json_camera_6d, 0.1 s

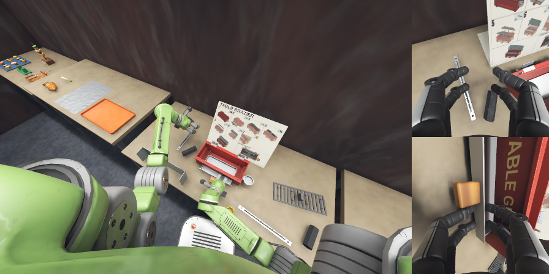R 89 257 795, 31 -4 95, 38 -91 -16, 17, tips 18 -16 146, 18 17 147, -18 17 147, -18 -16 146. L -80 -67 856, 45 18 87, 63 63 -46, 43, tips 19 30 146, 18 -29 147, -18 -29 147, -18 29 147. Base. Camera 817, 0 -58 -81
{"right": {"position": [0.089, 0.257, 0.795], "rotation": [-0.872, -0.410, 0.268, 0.378, -0.911, -0.165], "gripper": 0.017, "thumb": [0.018, -0.016, 0.146], "index": [0.018, 0.017, 0.147], "middle": [-0.018, 0.017, 0.147], "ring": [-0.018, -0.016, 0.146]}, "left": {"position": [-0.080, -0.067, 0.856], "rotation": [0.632, -0.756, -0.167, 0.631, 0.628, -0.456], "gripper": 0.043, "thumb": [0.019, 0.030, 0.146], "index": [0.018, -0.029, 0.147], "middle": [-0.018, -0.029, 0.147], "ring": [-0.018, 0.029, 0.147]}, "base": [0.000, 0.000, 0.000]}

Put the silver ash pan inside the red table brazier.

{"right": {"position": [0.089, 0.257, 0.795], "rotation": [-0.872, -0.410, 0.269, 0.378, -0.911, -0.164], "gripper": 0.019, "thumb": [0.018, -0.018, 0.146], "index": [0.018, 0.017, 0.147], "middle": [-0.018, 0.018, 0.147], "ring": [-0.018, -0.017, 0.147]}, "left": {"position": [-0.080, -0.068, 0.856], "rotation": [0.633, -0.756, -0.166, 0.631, 0.628, -0.456], "gripper": 0.043, "thumb": [0.019, 0.030, 0.146], "index": [0.018, -0.029, 0.147], "middle": [-0.018, -0.029, 0.147], "ring": [-0.018, 0.029, 0.147]}, "base": [0.000, 0.000, 0.000]}
